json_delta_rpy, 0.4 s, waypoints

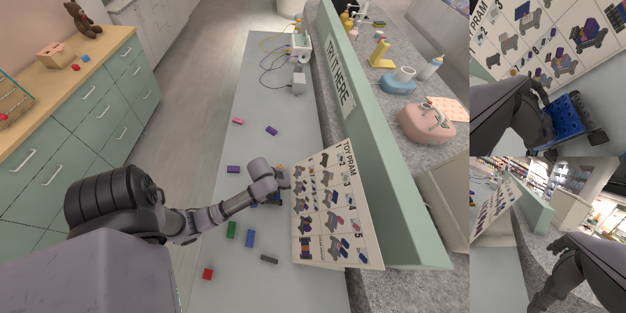R 412 -301 191, 11 24 -96, 94 30 18, 96, tips 15 -12 123, 26 105 124, 5 106 125, -16 106 122, -40 102 103. L 467 276 54, 1 15 -99, -96 29 3, 8, tips 15 -31 105, 23 -64 108, 5 -44 72, -11 -40 64, -27 -37 58. Base. Head 68 57. Camera 187 65 770, 20 50 -84, 93 -37 0

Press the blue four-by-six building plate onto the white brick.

{"right": {"position": {"x": 0.3, "y": 0.1, "z": -0.7}, "rotation": {"roll": -0.1, "pitch": 0.3, "yaw": -0.2}}, "left": {"position": {"x": -5.5, "y": 0.0, "z": -13.0}, "rotation": {"roll": 0.0, "pitch": 0.5, "yaw": -0.2}, "grip": 0.11, "thumb": {"thumb_x": 1.0, "thumb_y": 2.0, "thumb_z": 2.9}, "index": {"index_x": 0.0, "index_y": -0.8, "index_z": 0.6}, "middle": {"middle_x": 0.0, "middle_y": 0.0, "middle_z": 0.1}, "ring": {"ring_x": -0.2, "ring_y": -0.9, "ring_z": -0.5}, "little": {"little_x": 0.0, "little_y": 0.0, "little_z": -1.0}}, "base": {"forward": -0.2, "left": 0.1, "turn_left": 0.0}}
